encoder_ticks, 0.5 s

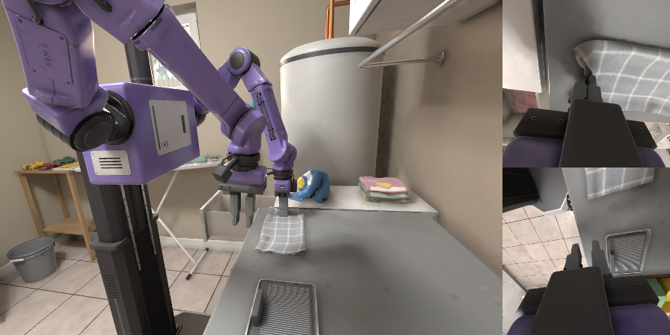R joints 142 33 28 127 -42 -59 -16, 376 -180 983, -9 0 -100, 100 -2 -9, 21. L joints 127 -8 18 106 -14 -26 42, 444 102 866, 0 -3 -100, 0 -100 3, 6. Torso joints 805. Base. Camera 508 -629 1222, -22 94 -25, 98 21 -6
3668,2421,2372,3497,1568,1373,1864,21,3495,1960,2248,3253,1892,1756,2523,6,805,0,0,2048

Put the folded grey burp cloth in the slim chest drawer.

3667,2420,2373,3496,1569,1372,1864,21,3598,1884,2297,3249,1937,1614,2634,5,805,0,0,2048
